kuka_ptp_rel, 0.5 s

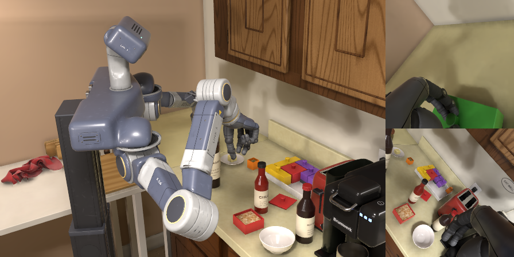R joints 64 93 -39 115 110 -97 14, 350 -180 416, 0 0 -100, 69 72 0, 22, tips 15 29 124, 24 65 125, 6 66 125, -10 40 66, -21 39 59. L joints 86 75 -99 39 55 -49 59, 320 804 58, 1 -1 -100, -3 -100 0, 10, tips 14 -33 124, 23 -59 125, 6 -59 125, -10 -43 56, -22 -42 51. Torso joints 719. Base. Camera 183 -1302 971, 4 92 -39, 100 -6 -5

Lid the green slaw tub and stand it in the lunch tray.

R: PTP_REL {A1 0.23, A2 -0.09, A3 0.24, A4 0.13, A5 0.18, A6 -0.11, A7 -0.04}
R: GRIP(21.9)
L: PTP_REL {A1 1.93, A2 3.63, A3 -0.17, A4 4.30, A5 1.86, A6 -3.17, A7 0.15}
L: GRIP(0.0)
L: SET_thumb({thumb_x -0.5, thumb_y 0.6, thumb_z 0.1})
L: SET_index({index_x 0.1, index_y 1.0, index_z 0.1})
L: SET_middle({middle_x 0.2, middle_y 1.0, middle_z 0.0})
